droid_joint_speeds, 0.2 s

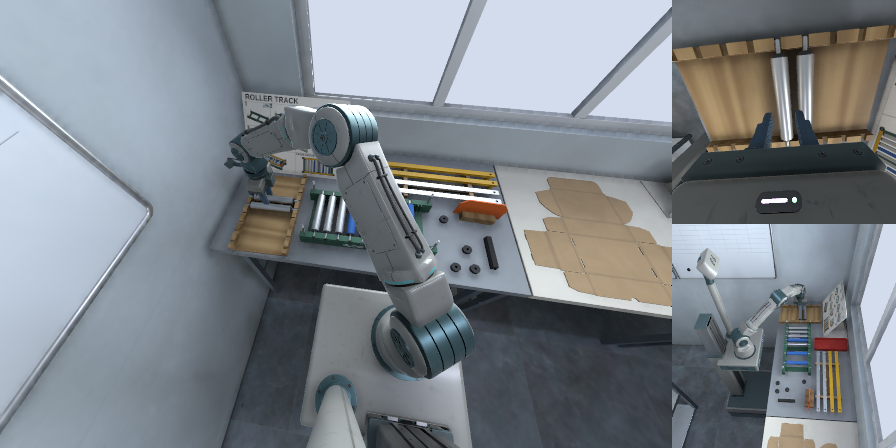R joints -33 55 30 76 -29 57 -22, 462 477 90, 0 0 -100, 100 1 0, 32. Torso joints 555. Base. Camera -8 160 731, 52 7 -85, 14 -99 0

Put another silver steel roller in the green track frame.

[-0.02, 0.10, -0.03, 0.00, -0.03, -0.09, -0.01, 0.71, 0.000, 0.000, 0.000, 0.00]
